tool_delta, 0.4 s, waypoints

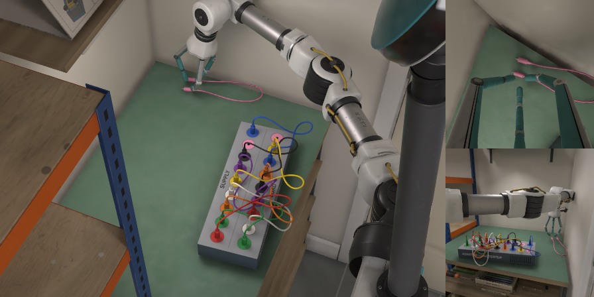R -98 1435 1355, -21 97 8, 90 23 -37, 25, tips 0 -19 200, 17 9 200, -16 9 200. Base. Camera 1486, -1 79 61, 100 1 0

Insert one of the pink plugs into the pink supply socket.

R502503536500498491501t500500500i500500500m500500500 B500500500
